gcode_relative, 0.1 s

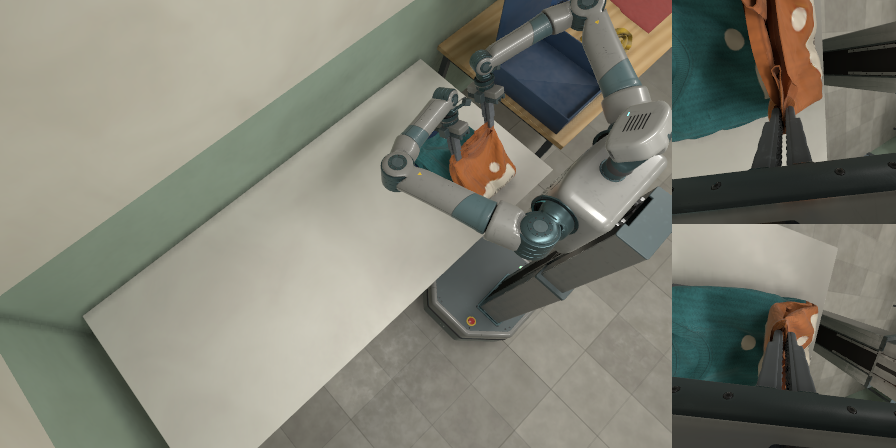R 454 -192 1021, -50 1 -86, -86 2 50, 5. L 446 5 1011, -50 0 -87, -87 1 50, 6. Base. Camera 174 876 2425, 26 -23 -94, -68 -73 -1

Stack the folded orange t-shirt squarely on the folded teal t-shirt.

T1 G91 G1 X7.1 Y-0.1 Z-5.8 A0.1 B0.3 C0.0 S4.3
T2 G91 G1 X6.4 Y-0.2 Z-5.7 A0.2 B0.3 C0.0 S5.1
